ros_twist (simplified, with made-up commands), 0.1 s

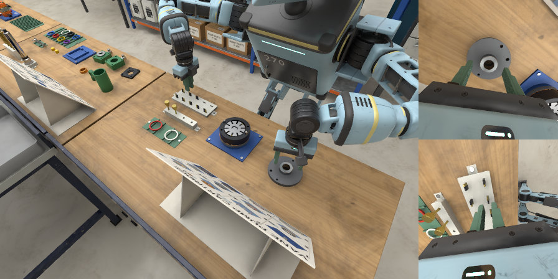R 388 -305 885, 0 0 -100, -100 -4 0, 16. L 486 223 878, 1 0 -100, 33 -94 0, 66. Base. Camera 939 324 1522, -45 -44 -77, -64 77 -7

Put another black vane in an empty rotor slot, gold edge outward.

right_twist: {linear: {x: -0.005, y: -0.008, z: -0.093}, angular: {x: 0.00, y: 0.00, z: 0.00}}
right_gripper: {position: 0.016}
left_twist: {linear: {x: 0.000, y: 0.000, z: 0.000}, angular: {x: 0.00, y: 0.00, z: 0.00}}
left_gripper: {position: 0.066}
cmd_vel: {linear: {x: 0.000, y: 0.000}, angular: {z: 0.00}}
